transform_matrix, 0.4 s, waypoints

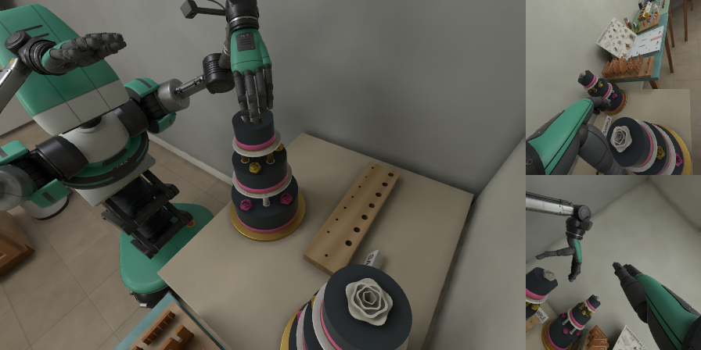R 454 1 470, 77 -2 -64, 62 25 74, 29, tips 56 104 74, 27 143 96, 4 153 102, -18 145 97, -40 120 88. L 620 187 386, -1 -1 -100, -69 73 0, 96, tips 15 22 118, 21 -116 118, 4 -117 119, -13 -116 116, -28 -113 96. Base. Camera 980 -179 678, -48 51 -71, 79 60 -11
right matrix: -0.151 0.625 0.766 0.454 0.967 0.255 -0.017 0.001 -0.206 0.738 -0.643 0.470; gripper: 0.029; thumb: 0.056 0.104 0.074; index: 0.027 0.143 0.096; middle: 0.004 0.153 0.102; ring: -0.018 0.145 0.097; little: -0.040 0.120 0.088
left matrix: -0.726 -0.687 -0.010 0.620 -0.687 0.727 -0.009 0.187 0.014 0.000 -1.000 0.386; gripper: 0.096; thumb: 0.015 0.022 0.118; index: 0.021 -0.116 0.118; middle: 0.004 -0.117 0.119; ring: -0.013 -0.116 0.116; little: -0.028 -0.113 0.096
base: 0.000 0.000 0.000

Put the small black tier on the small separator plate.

right matrix: -0.149 0.621 0.770 0.454 0.966 0.259 -0.021 0.001 -0.212 0.740 -0.638 0.470; index: 0.027 0.144 0.097; little: -0.040 0.123 0.085
left matrix: -0.722 -0.691 -0.016 0.593 -0.691 0.723 -0.003 0.150 0.014 0.009 -1.000 0.450; thumb: 0.014 0.036 0.107; index: 0.021 -0.130 0.107; middle: 0.004 -0.130 0.108; ring: -0.013 -0.131 0.104; little: -0.030 -0.123 0.085
